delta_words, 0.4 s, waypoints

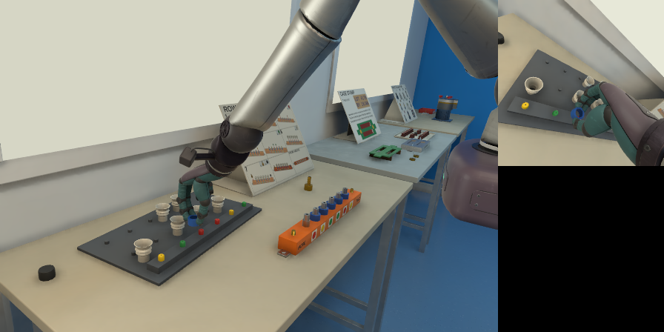R -98 342 717, 0 100 0, -72 0 69, 19, tips 15 30 124, 23 64 126, 5 64 125, -10 42 57, -22 42 51. Base. Camera 418, 2 29 96, 100 -6 0

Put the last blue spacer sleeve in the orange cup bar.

R right 108 up 10 away 29 cw 2 close 14t501513497i499493498m500494498r500500500l500500500 B501500500
